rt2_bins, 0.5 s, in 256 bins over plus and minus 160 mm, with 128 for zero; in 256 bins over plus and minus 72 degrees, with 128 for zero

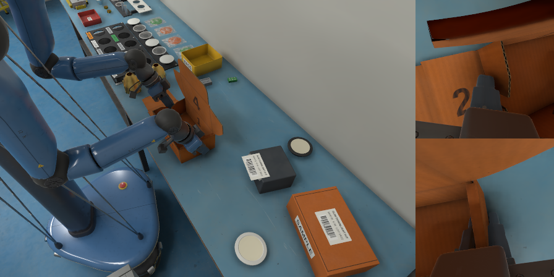R 473 -127 825, 47 14 -87, 28 -96 0, 13. L 404 88 837, 44 -31 -84, -14 -95 27, 0. Base. Camera 344 -687 1578, 16 61 -77, 97 -25 0

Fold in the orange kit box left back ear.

0 128 128 128 128 128 128 245 147 95 154 154 122 143 255 128 128 128
